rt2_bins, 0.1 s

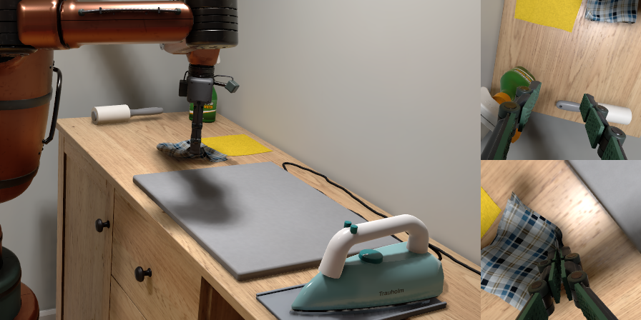R 562 -95 866, 0 0 -100, -46 -89 0, 3. L 662 180 1067, 0 0 -100, -100 -1 0, 58. Camera -244 -1626 1431, 50 81 -32, 86 -49 10

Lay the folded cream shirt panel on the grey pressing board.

0 128 127 129 128 128 128 255 128 128 128 128 128 128 147
